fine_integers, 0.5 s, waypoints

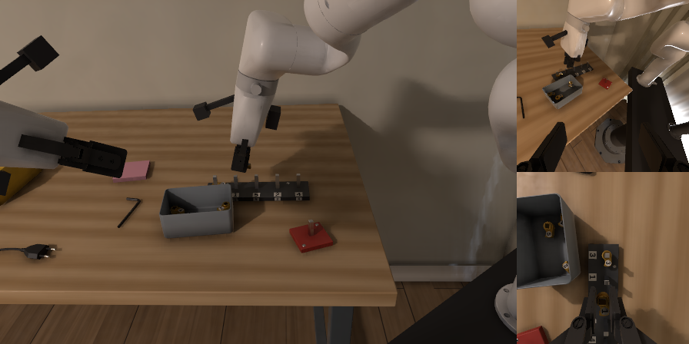R 562 -100 889, 14 21 -97, 81 -58 -1, 17. L 381 190 1066, 3 -83 -56, -94 -21 26, 89. Camera -65 244 1278, 73 -45 -51, -55 -84 -5
56156,-9978,88858,-26695,-13673,-3416,1697,38058,19009,106559,18531,-12926,7247,8900

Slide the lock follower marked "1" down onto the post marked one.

57025,-9814,88253,-26740,-13628,-3543,10,38051,19039,106574,18519,-12933,7233,8900
